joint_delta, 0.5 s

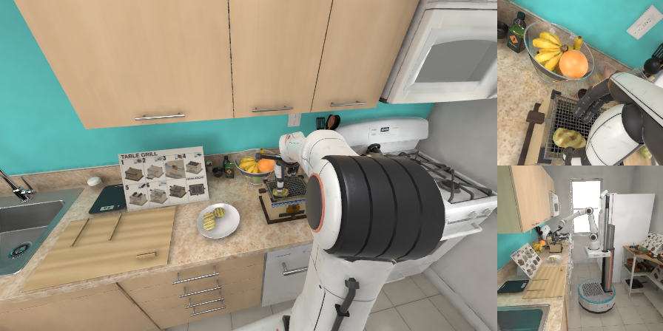R joints 20 4 112 -15 35 0, 597 -190 201, -5 2 -100, 90 -43 -6, 58, tips 21 27 177, 34 106 178, 9 106 178, -14 57 94, -31 56 84. Torso joints 587. Base. Camera 25 130 760, 78 -23 -58, -29 -96 0

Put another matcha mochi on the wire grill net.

R322467524174653987511t500495500i500505500m500505500r500500500l500500499 B500500500
